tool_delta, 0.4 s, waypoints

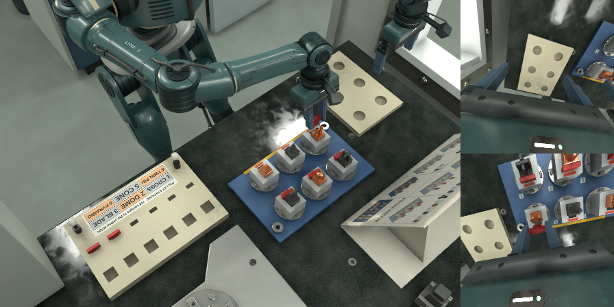R 186 965 702, 12 98 -16, -79 0 -61, 31. L 385 900 845, 0 100 0, -76 0 -65, 110. Base. Camera 1085, -2 85 53, 100 2 0

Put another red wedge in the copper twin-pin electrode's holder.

R493500533500500500469 L500500500500500500500 B500500500
